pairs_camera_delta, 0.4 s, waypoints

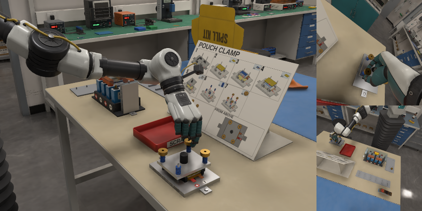R 86 96 883, 1 92 39, 47 34 -81, 11, tips 14 28 124, 16 65 125, 7 45 69, -10 41 63, -22 40 56. Base. Camera 514, -1 -92 -40

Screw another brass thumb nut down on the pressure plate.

position x=+0 y=-1 z=+0 grip=+4 thumb thumb_x=-10 thumb_y=-2 thumb_z=-1 index index_x=+10 index_y=+2 index_z=+0 middle middle_x=+0 middle_y=+0 middle_z=-1 ring ring_x=+0 ring_y=+0 ring_z=+0 little little_x=+0 little_y=+0 little_z=+0 | base forward=+0 left=+0 turn_left=+0.0
